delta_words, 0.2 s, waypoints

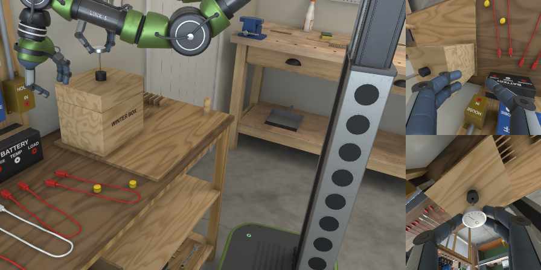R -295 324 1137, 15 98 -16, 82 -3 57, 32, tips 0 -25 144, 12 25 146, -12 24 146. L -361 370 923, 14 91 40, -52 41 -75, 41, tips 0 30 145, 12 -29 146, -12 -28 146. Base. Camera 642, 3 47 88, 100 -7 0

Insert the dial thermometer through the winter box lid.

R down 5 tipaway 0 close 15t500528488i500474490m500475490 L right 0 close 1t500500500i500500500m500500500 B500500500
